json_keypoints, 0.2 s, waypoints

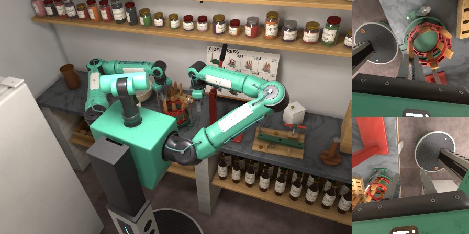R 380 -145 360, -1 0 -100, -95 -31 1, 42. L 494 162 228, 0 2 -100, 92 -38 -1, 8. Base. Camera -611 -712 1341, 60 44 -67, 50 -86 -11
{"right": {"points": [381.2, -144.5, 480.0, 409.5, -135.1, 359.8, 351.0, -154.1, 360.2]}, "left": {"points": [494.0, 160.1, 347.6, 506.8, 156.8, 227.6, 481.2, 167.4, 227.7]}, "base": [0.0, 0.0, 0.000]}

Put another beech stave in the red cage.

{"right": {"points": [381.3, -144.2, 479.9, 409.5, -134.9, 359.7, 351.0, -153.9, 360.2]}, "left": {"points": [494.5, 161.2, 313.8, 503.9, 159.6, 193.8, 485.4, 167.3, 193.9]}, "base": [-0.1, 0.2, 0.000]}
